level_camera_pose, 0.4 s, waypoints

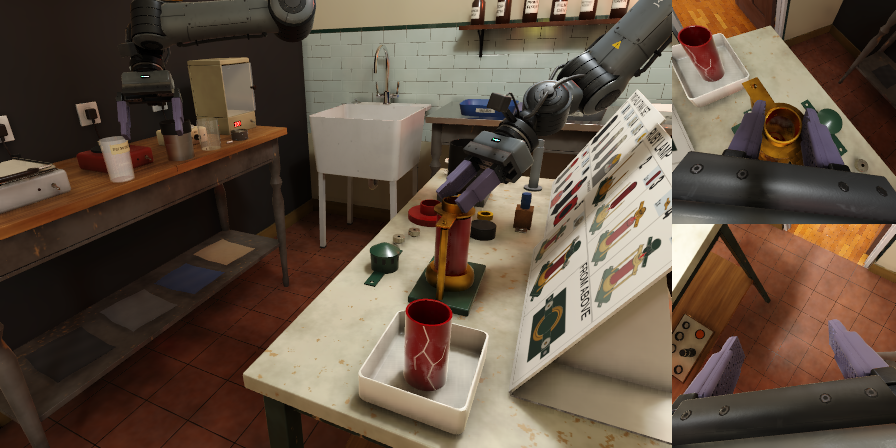R -388 164 887, 12 82 -56, -98 0 -21, 94. L 184 246 648, -74 60 -31, -38 0 92, 41. Base. Camera 415, -2 40 91, 100 4 0
R403541472512582444402500479094 L546562412426560469462500592041 B500500500

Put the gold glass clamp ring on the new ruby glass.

L546563412426560469462500592060
